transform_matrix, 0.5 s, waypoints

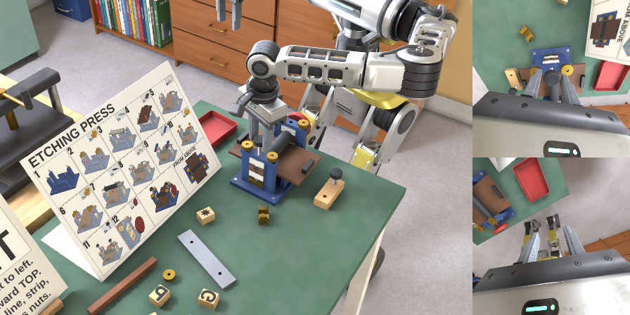R 335 -175 1122, 0 1 -100, -1 -100 -1, 48. L 490 113 999, 0 0 -100, -7 -100 0, 37. Base. Camera 1111 743 1761, -48 -55 -68, -75 66 0
right matrix: 1.000 -0.007 -0.004 0.335 -0.007 -1.000 0.005 -0.175 -0.004 -0.005 -1.000 1.122; gripper: 0.048
left matrix: 0.997 -0.074 0.004 0.490 -0.074 -0.997 -0.001 0.113 0.004 0.001 -1.000 0.999; gripper: 0.037
base: 0.000 0.000 0.000

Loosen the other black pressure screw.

right matrix: 1.000 -0.007 -0.003 0.335 -0.007 -1.000 0.006 -0.175 -0.003 -0.006 -1.000 1.122
left matrix: 0.763 0.646 0.003 0.489 0.646 -0.763 0.002 0.113 0.003 0.000 -1.000 0.998; gripper: 0.000
